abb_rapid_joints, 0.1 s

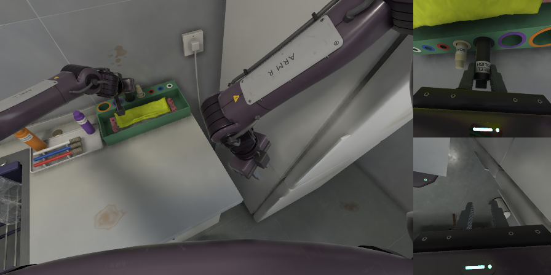R joints 121 3 -139 116 -64 21 -41, 363 -171 128, -8 -47 -88, 75 -61 26, 32. L joints 73 42 -88 68 -33 -28 107, 747 291 113, 70 8 -71, -11 99 0, 27. Torso joints 758. Base. Camera 128 -2 657, 56 -3 -83, -5 -100 0
T_ROB_R: MoveAbsJ [121.0,2.6,-138.5,116.0,-64.0,20.6,-40.6], vmax, fine, tool0;
T_ROB_R: g_MoveTo 32.4;
T_ROB_L: MoveAbsJ [72.6,41.7,-88.0,67.7,-32.6,-27.7,106.7], vmax, fine, tool0;
T_ROB_L: g_MoveTo 26.6;
Set_torso [757.8];
Set_base [0.0,0.0,0.0];

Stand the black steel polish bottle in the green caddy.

T_ROB_R: MoveAbsJ [120.8,2.5,-138.6,115.9,-63.9,20.4,-40.6], vmax, fine, tool0;
T_ROB_L: MoveAbsJ [72.6,41.3,-89.4,67.1,-31.3,-27.3,107.1], vmax, fine, tool0;
T_ROB_L: g_MoveTo 20.2;
Set_torso [759.3];
